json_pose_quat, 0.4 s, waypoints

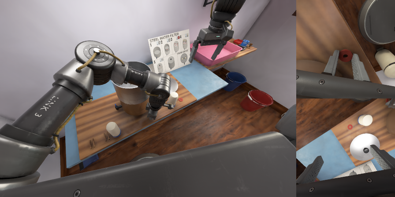R 507 -356 335, 0 0 -100, 0 100 0, 110. L 397 -90 35, 5 9 -99, -89 46 0, 31. Base. Camera 122 -14 606, 58 -11 -81, -19 -98 0
{"right": {"position": [0.507, -0.356, 0.335], "rotation": [0.000, 0.000, 1.000, 0.000], "gripper": 0.110}, "left": {"position": [0.397, -0.090, 0.035], "rotation": [0.044, -0.519, 0.853, 0.027], "gripper": 0.031}, "base": [0.000, 0.000, 0.000]}

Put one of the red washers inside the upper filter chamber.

{"right": {"position": [0.508, -0.356, 0.335]}, "left": {"position": [0.391, -0.095, 0.183], "rotation": [0.045, -0.519, 0.853, 0.028], "gripper": 0.023}}
